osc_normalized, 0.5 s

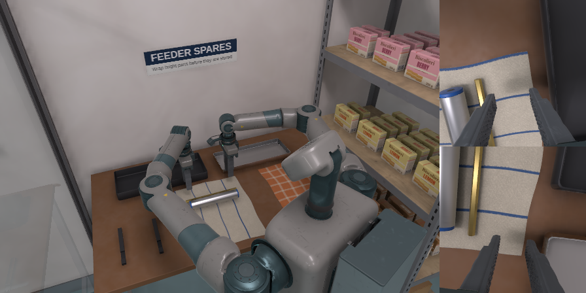R 660 -226 58, 0 0 -100, 92 -39 0, 38. L 725 -32 61, -2 0 -100, 92 -39 -1, 50. Base. Camera -245 558 1024, 64 -52 -57, -65 -76 -4

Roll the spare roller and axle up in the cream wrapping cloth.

[0.000, 0.000, 0.000, 0.000, 0.000, 0.000, 0.41, 0.050, 0.020, -0.004, 0.002, -0.005, 0.000, 0.22, 0.000, 0.000, 0.000]
